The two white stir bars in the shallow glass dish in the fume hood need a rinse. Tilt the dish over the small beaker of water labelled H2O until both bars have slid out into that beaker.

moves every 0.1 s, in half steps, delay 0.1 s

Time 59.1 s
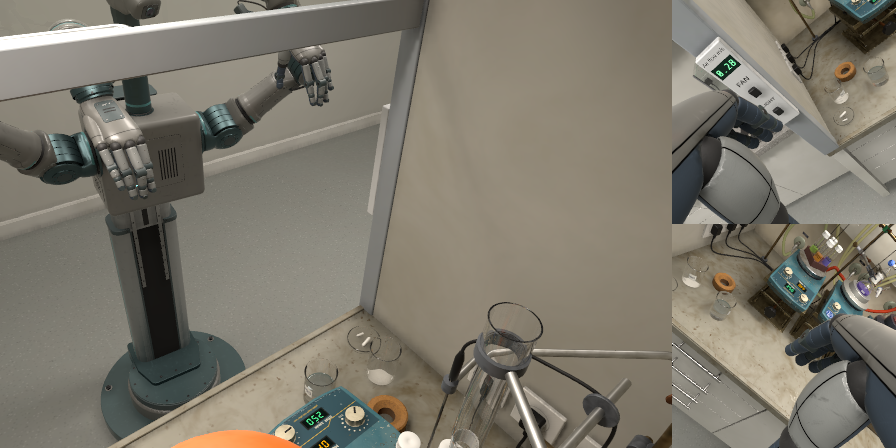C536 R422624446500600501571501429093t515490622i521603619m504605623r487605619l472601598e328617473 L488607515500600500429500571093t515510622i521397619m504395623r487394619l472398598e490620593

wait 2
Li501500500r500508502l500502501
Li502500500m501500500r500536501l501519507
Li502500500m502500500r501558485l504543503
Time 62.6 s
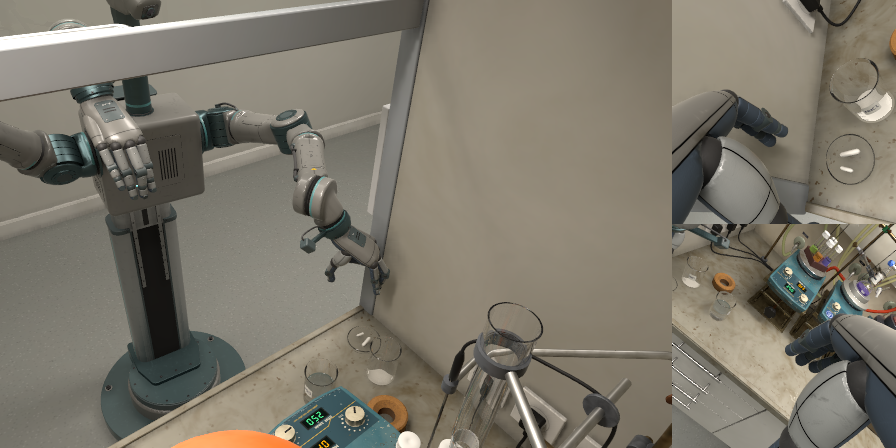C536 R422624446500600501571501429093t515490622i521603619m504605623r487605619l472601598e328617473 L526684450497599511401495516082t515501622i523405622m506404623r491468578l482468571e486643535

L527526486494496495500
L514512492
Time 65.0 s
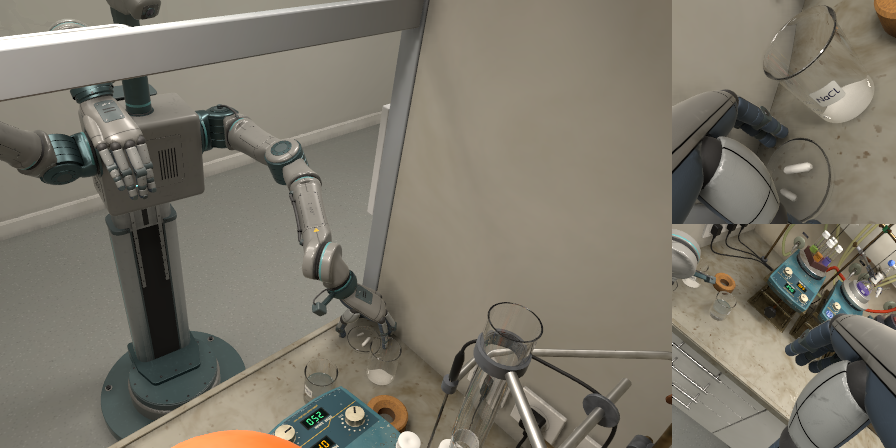C536 R422624446500600501571501429093t515490622i521603619m504605623r487605619l472601598e328617473 L533715444501600507401500512078t515498622i523406622m506405623r491469578l482468570e484659529

L500510500r500500501
L499510498
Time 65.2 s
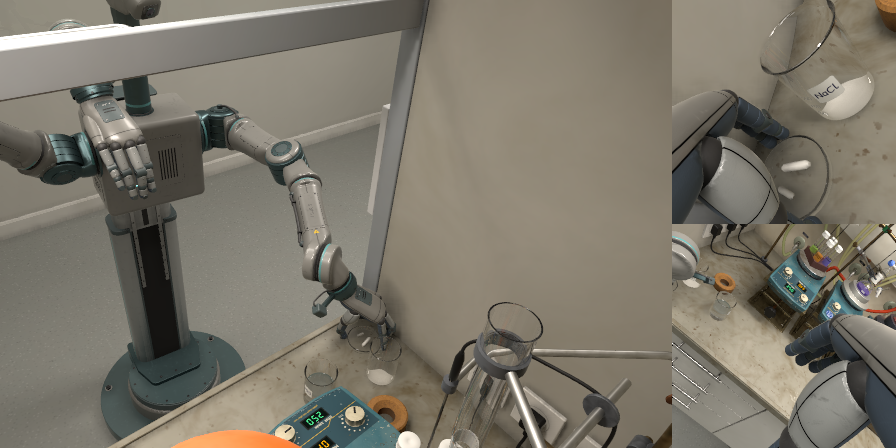C536 R422624446500600501571501429093t515490622i521603619m504605623r487605619l472601598e328617473 L533716444501600507401500512075t515497622i523408622m506406623r491469578l482468570e484659529

L500500500
Ll500499500
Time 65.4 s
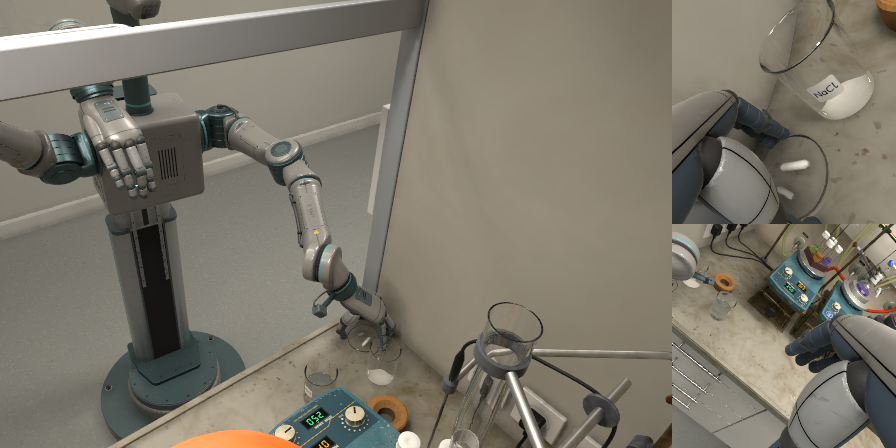C536 R422624446500600501571501429093t515490622i521603619m504605623r487605619l472601598e328617473 L533717444501600506401500512075t515497622i523408622m506407623r491469578l482468570e483659529

hold
hold
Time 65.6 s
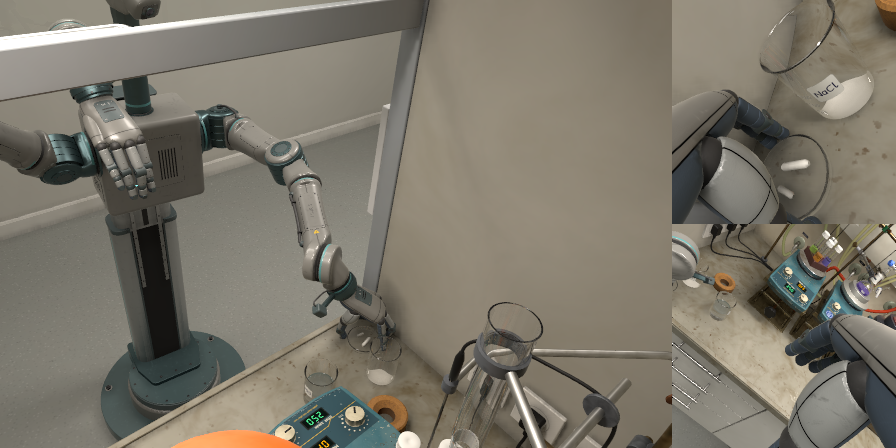C536 R422624446500600501571501429093t515490622i521603619m504605623r487605619l472601598e328617473 L533717444500600507401500512075t515497622i523408622m506407623r491469579l482468570e484659529

hold
hold
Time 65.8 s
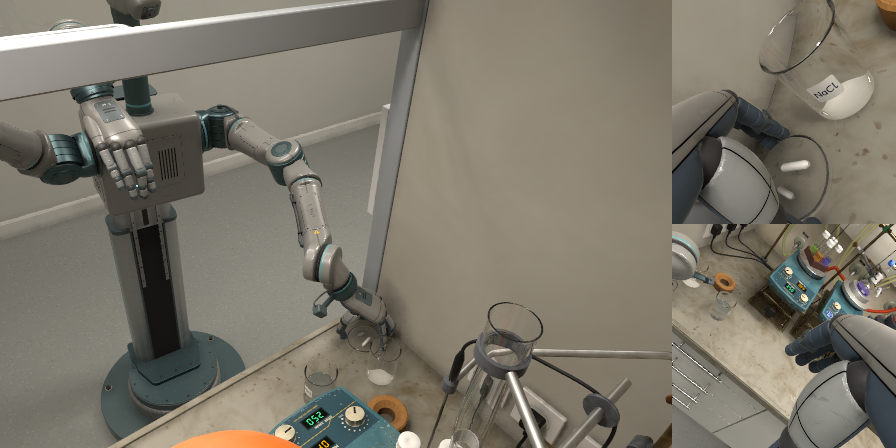C536 R422624446500600501571501429093t515490622i521603619m504605623r487605619l472601598e328617473 L533717444500600507401500512075t515497622i523408622m506407623r491469579l482467570e484659529

L499498498
L499496498t500495500i500505501m501505500
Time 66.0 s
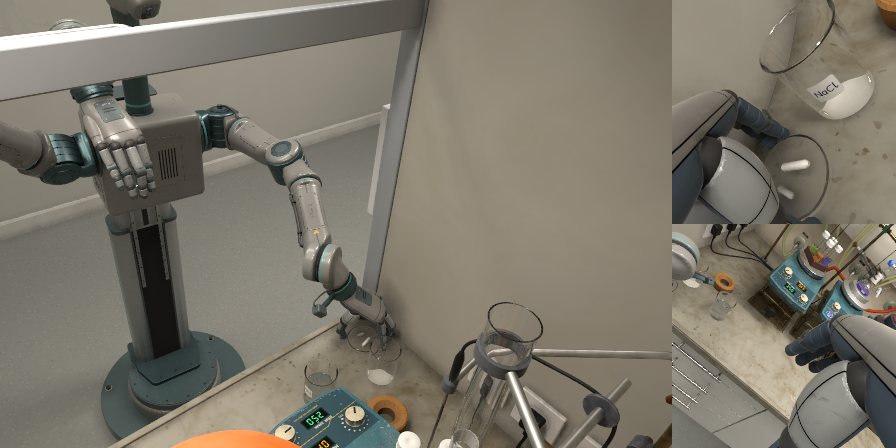C536 R422624446500600501571501429093t515490622i521603619m504605623r487605619l472601598e328617473 L533716444501600507401500512075t515497622i523408622m506407623r491469579l482467570e484659529

hold
Li500505501m500505500
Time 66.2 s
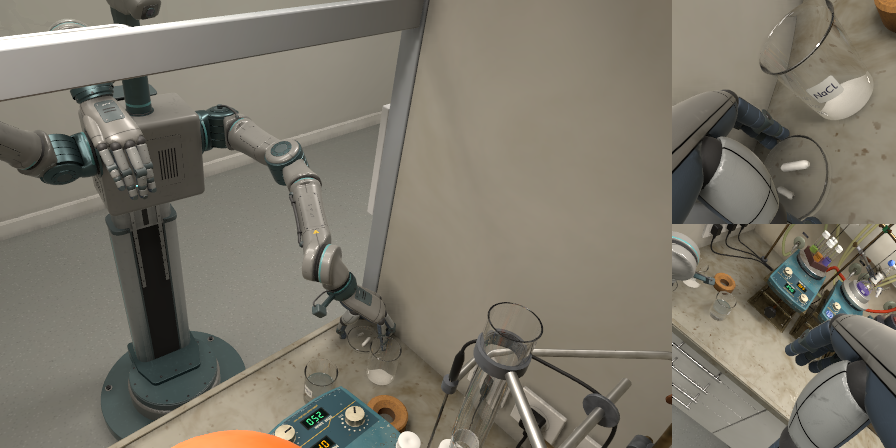C536 R422624446500600501571501429093t515490622i521603619m504605623r487605619l472601598e328617473 L533716444501600507401500512073t515497622i523409623m506408623r491469579l482467570e483659529

Lt500501500i500499500m499500500
Lt500496500i500499500m500502500r500500498l501500500
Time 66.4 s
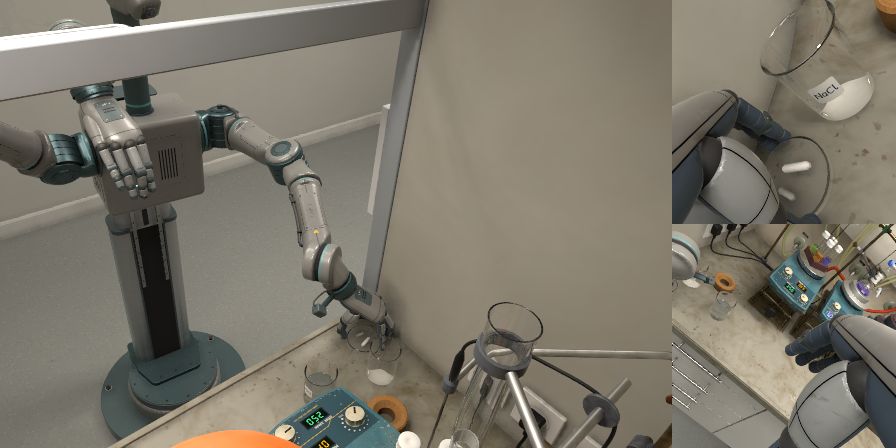C536 R422624446500600501571501429093t515490622i521603619m504605623r487605619l472601598e328617473 L533716444501600507401500512069t515495622i523412623m507410623r491469579l482467570e483659529

Lt500490500i500502500m500504500r500501496l501501497
Lt500487500i500505501m500506500l502501496
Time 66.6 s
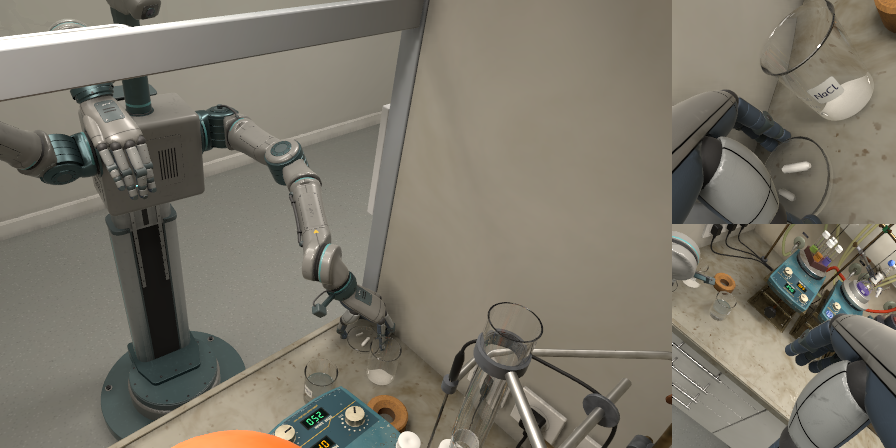C536 R422624446500600501571501429093t515490622i521603619m504605623r487605619l472601598e328617473 L533716444501600507401500512070t515495622i523411623m506410623r491469578l482467570e483659529

Lr500501496
Lt500488499i500506501m500509499r500501496l502501496
